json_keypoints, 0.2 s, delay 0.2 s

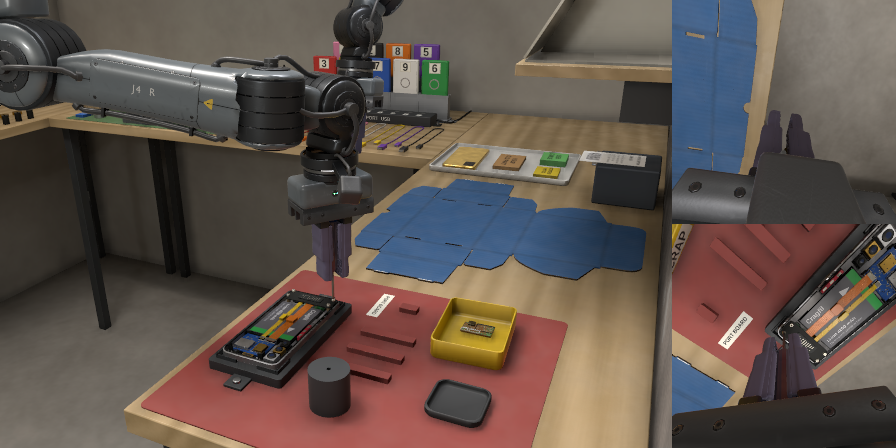R 413 -111 72, 0 -1 -100, -61 -79 0, 12. L 269 248 126, 0 -17 -99, -100 -1 0, 10. Base. Camera 754 -761 426, -42 83 -37, 89 45 -2
{"right": {"points": [412.4, -109.9, 191.9, 422.4, -98.1, 71.8, 402.9, -123.5, 72.0]}, "left": {"points": [269.0, 268.8, 244.3, 254.1, 248.2, 126.1, 283.9, 248.4, 126.0]}, "base": [0.0, 0.0, 0.000]}

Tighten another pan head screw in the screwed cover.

{"right": {"points": [412.5, -110.8, 189.9, 422.6, -110.9, 69.9, 402.6, -111.1, 69.9]}, "left": {"points": [269.2, 268.9, 244.5, 254.3, 248.3, 126.3, 284.2, 248.5, 126.3]}, "base": [0.2, -0.2, 0.000]}
